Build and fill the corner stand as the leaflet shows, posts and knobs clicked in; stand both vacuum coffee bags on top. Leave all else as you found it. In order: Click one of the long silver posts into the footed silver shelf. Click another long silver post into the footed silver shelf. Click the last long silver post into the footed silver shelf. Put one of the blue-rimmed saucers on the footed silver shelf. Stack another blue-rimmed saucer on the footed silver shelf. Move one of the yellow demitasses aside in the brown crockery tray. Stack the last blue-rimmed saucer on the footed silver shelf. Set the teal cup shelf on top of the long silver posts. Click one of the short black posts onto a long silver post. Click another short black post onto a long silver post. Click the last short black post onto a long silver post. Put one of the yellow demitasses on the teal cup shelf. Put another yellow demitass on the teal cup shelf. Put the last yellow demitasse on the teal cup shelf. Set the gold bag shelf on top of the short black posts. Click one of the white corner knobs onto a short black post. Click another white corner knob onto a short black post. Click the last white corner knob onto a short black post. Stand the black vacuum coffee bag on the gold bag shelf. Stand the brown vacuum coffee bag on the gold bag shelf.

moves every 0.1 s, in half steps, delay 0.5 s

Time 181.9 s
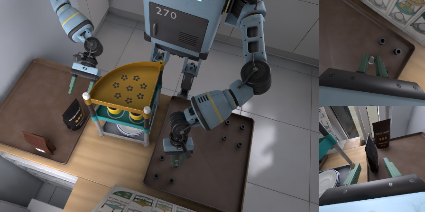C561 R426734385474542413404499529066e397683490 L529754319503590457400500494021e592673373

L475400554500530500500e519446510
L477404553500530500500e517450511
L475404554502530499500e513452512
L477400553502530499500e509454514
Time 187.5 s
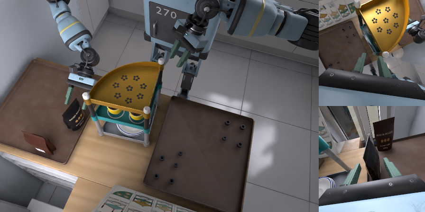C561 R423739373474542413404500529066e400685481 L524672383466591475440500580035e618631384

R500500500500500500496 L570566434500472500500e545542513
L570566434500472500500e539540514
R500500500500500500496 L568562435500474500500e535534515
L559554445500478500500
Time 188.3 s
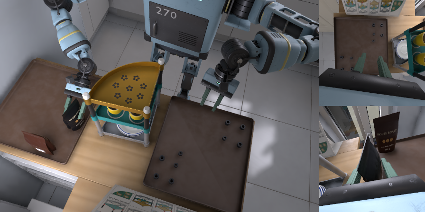C561 R421742365474542413404500529054e402688475 L554697353479591464413499549035e641649389

R500502500500500500496
hold
R500498500
R501478502
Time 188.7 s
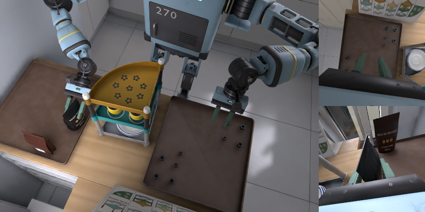C561 R421742365474542413404500529048e402688475 L564707344484591461407500538035e646654391

R503456503
R506436506
R513428512501500502506
R521416518e488454513
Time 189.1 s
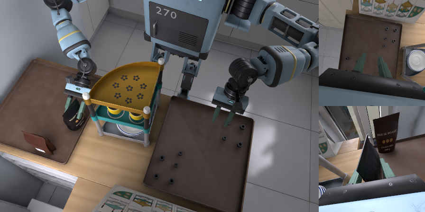C561 R421742365474542413404500529047e402688475 L564707344484590461407500538035e646654391

R529404521e488448515
R530396525e489450517
R534396528500498500500e492454518
R534396528e493454515
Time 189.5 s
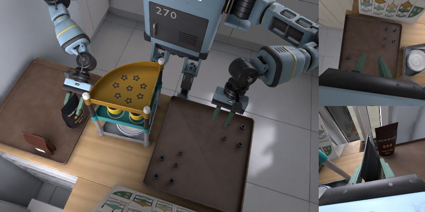C561 R422733366474542413404500529047e401684477 L564706344484590460407500538035e646654391

R533392526e496452512
R531396527499498498500e499454509
R532394524e500454506
R532396524e503456501
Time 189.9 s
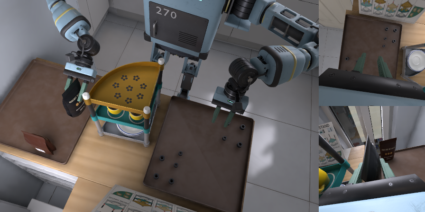C561 R428712371474543413404499529047e399674480 L564707344484590461407500538035e646654391

R535392526e504450501
R540396522500498500506e510448492
R548402515e515448477
R565420498498496501500e526448454
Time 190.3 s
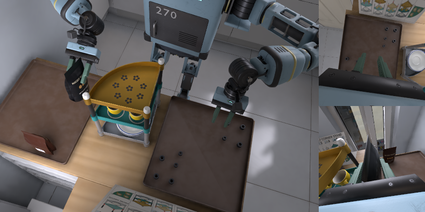C561 R434690377475543413404500527047e397664483 L564707344484590461407500538035e646654391

R584442478
R594464460500496500500
R597482450500494500500
R597494446500494500500e563474409
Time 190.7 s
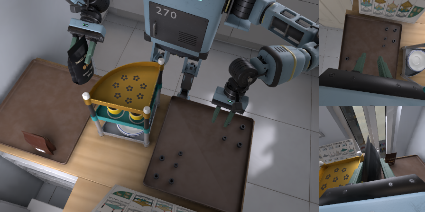C561 R443668382476543413404500526047e399654483 L564706344484590461407500538035e646654391

R599498445498494501500e567476414
R597500446498494501500e571482421
R592502449500494500500e570490430
R571518461e555502446
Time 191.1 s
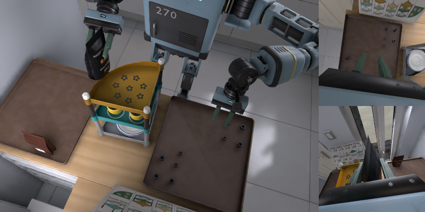C561 R461657377479543412403500523046e406644469 L564707344484590461407500538035e646654391

R544538475e532514465
R517544489
R504540499
R499536503500498500500
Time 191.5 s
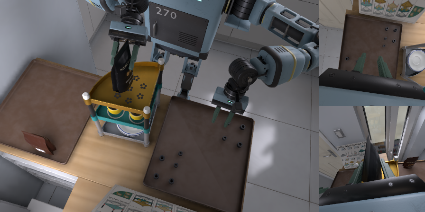C561 R482657365482542411402499519046e420639450 L564706344484590461407500538035e646654391

R498528501
R500516500
R500514500
hold
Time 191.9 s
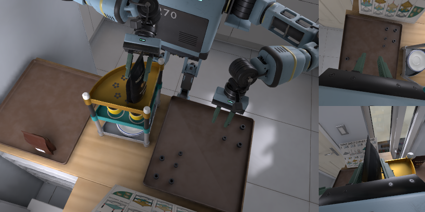C561 R490664360483543411402500519047e429641441 L564707344484590461407500538035e646654391

hold
R501508502
R501504502503500497518
R501502502
